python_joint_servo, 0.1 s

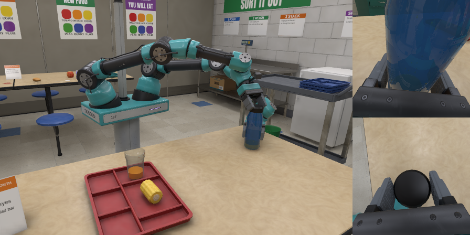R joints -31 76 37 121 -54 68, 814 200 200, 68 -17 -72, -24 -97 0, 63. L joints 15 70 56 81 64 48, 817 194 68, 48 -87 -8, -87 -48 0, 68. Camera 1398 -766 500, -72 62 -32, 65 76 2
right.servo_j([-0.534, 1.325, 0.650, 2.112, -0.939, 1.182])
right.gripper.move(0.063)
left.servo_j([0.264, 1.226, 0.981, 1.408, 1.124, 0.844])
left.gripper.move(0.068)

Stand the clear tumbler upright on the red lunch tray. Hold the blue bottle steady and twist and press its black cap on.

right.servo_j([-0.533, 1.324, 0.648, 2.124, -0.939, 1.174])
right.gripper.move(0.076)
left.servo_j([0.263, 1.226, 0.981, 1.406, 1.121, 0.848])
left.gripper.move(0.058)
